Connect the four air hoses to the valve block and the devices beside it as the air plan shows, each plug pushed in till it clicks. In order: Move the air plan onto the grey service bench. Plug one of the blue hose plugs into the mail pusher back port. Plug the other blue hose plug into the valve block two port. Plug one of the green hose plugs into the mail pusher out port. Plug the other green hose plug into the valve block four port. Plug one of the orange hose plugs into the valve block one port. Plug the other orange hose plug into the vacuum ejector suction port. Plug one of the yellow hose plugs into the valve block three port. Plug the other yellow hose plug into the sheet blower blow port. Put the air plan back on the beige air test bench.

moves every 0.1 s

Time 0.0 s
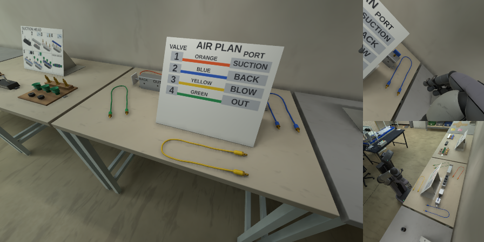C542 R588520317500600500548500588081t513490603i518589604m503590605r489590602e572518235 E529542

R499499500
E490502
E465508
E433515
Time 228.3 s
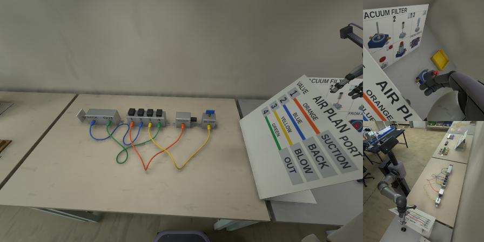C549 R624566338478598500598522499061t512502604i520576606m505576605r491534555e589535266 E500549

B510507475
hold
hold
hold
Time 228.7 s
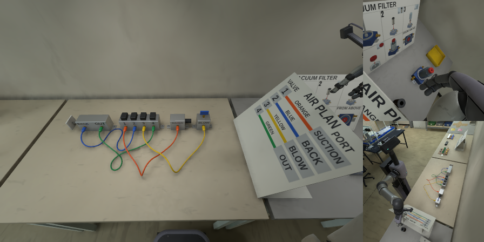C549 R624566338478598500598522499061t512502604i520576606m505576605r491534555e589535266 E500549

hold
hold
R498508501500500502500t500504500i500499500m500497500
R498518501500500505500t500506500i500491500m500489500
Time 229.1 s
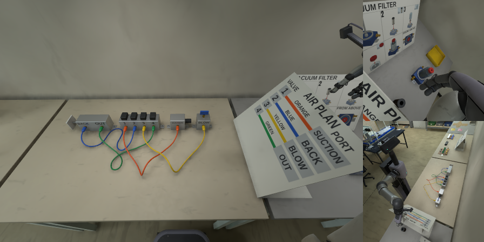C549 R624566338478598500598522499061t512503604i520576606m505576605r491534555e589535266 E500549

R495531502500499508500i500490500m500490500
R491538502500499510500t500505500i500491500m500495500
R486541502t500505500m500497500
R483538501t500505500
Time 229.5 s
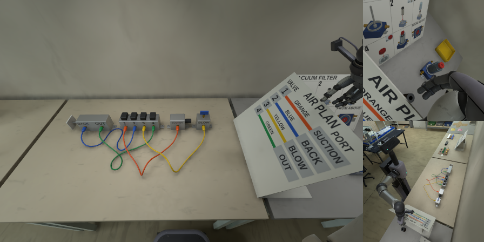C549 R622577339469595500595531500045t512509604i520566606m505567605r491534555e592539266 E500549

R484531500t500503500i500498500
R486523499t501510499i500494499m500494499r500500499
R491514499t500501500i500500499m501500500r500500501
Rm500501500r500500501
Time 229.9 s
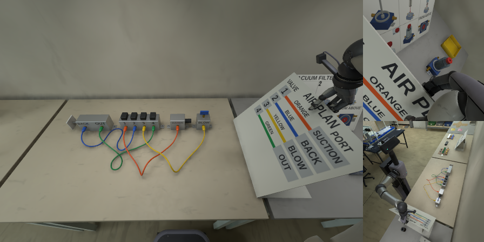C549 R618585339468595500595532500033t513516604i520562605m505562605r491534554e594540264 E500549

Ri500503500r500500502
hold
Rr500500503
hold
Rt500505500i500496500m500495500r500500503
Rr500500502
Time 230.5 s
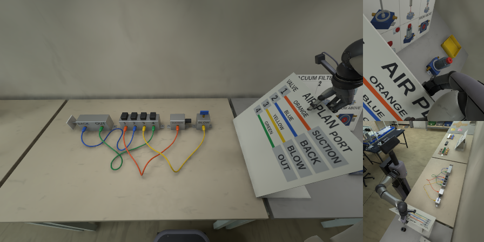C549 R618585339468595500595532500039t512513604i520565605m505565605r491534553e594540265 E500549

Rt500505500i500496500m500495500
Rt500504500i500496500m500495500
Rt500504500i500496500m500495500
Rt500504500i500496500m500495500
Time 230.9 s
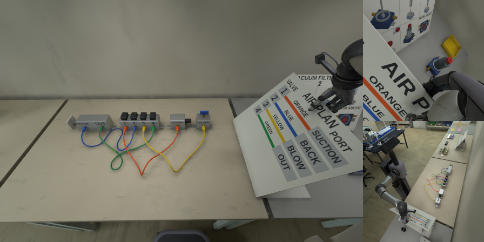C549 R618585339468595500595532500027t513519604i520559605m505558605r491534553e594540265 E500549

Rt500504500i500496500m500495500
Rt500504500i500496500m500495500
Rt500504500i500496500m500495500
Rt500504500i500496500m500495500
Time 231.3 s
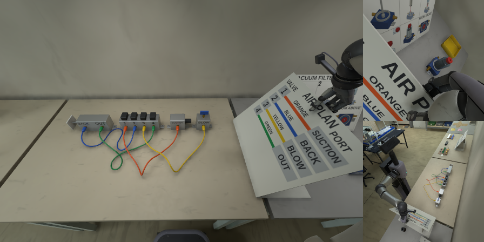C549 R618585339468595500595532500017t513523605i520554605m505552605r491534553e594540265 E500549

Rt500504500i500496500m500495500
Rt500505500i500496500m500495500
Rt500505500i500496500m500495500
Rt500505500i500496500m500495500
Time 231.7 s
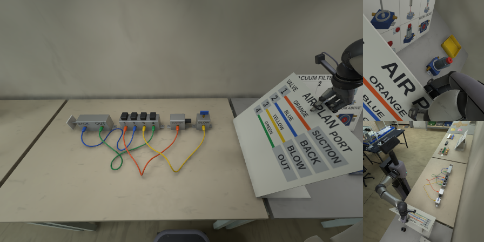C549 R618585339468595500595532500008t513528605i520550605m505547605r491534553e594540265 E500549

Rt500505500i500496500m500495500
Rt500505500i500496500m500500499
Ri500495500
Rt500500499i500495500
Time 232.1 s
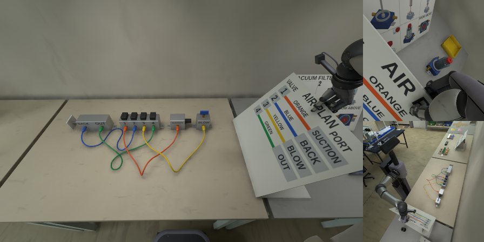C549 R617585339468595500595532500001t513532605i520546605m505546606r491534553e594540265 E500549

Rt500505498i500499499m500495498
Rt501509497i499498498m500493498r500500501
Rt501513496i498496498m500492498r500501498
Ri499496498
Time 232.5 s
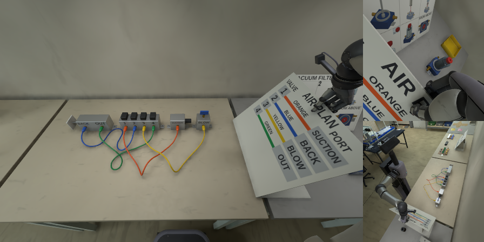C549 R617585339468595500595532500000t513533605i520545605m506544605r491534552e594540265 E500549

Rr500500498
Rr500501498
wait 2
R497501500t502518493i498495498m498492496r500500498
R495500500t503522490i498493497m498490494r500500498
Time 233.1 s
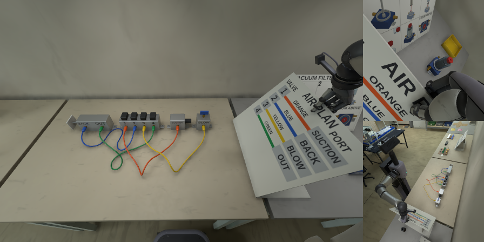C549 R617586339468595500595532500000t513533605i520544605m506543606r491536549e594540264 E500549

R490497500i498492497e501501499
R485493500500500499500e500498498
R479489500500500498500m502489494r500500499e498495498
R474485500500500497500e496491498
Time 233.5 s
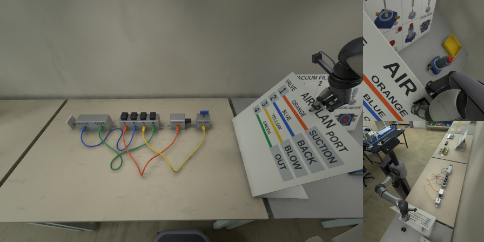C549 R614584339468595500595532500000t512534604i519545605m501544606r491536548e594540263 E500549

R470484499500500496500
R467483499500500496500
R466482499500500496500
R465482499500500497500
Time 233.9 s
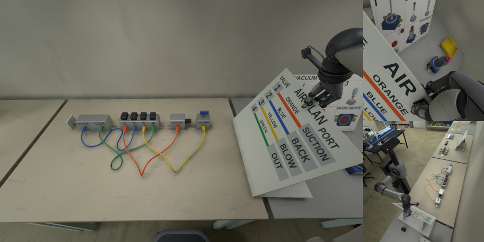C549 R604580339473596500596527500000t512534604i519545605m501544606r491536547e592536262 E500549

R467480499500500497500
R470480499t503520491i498491496
R477480499500500498500
R483482499
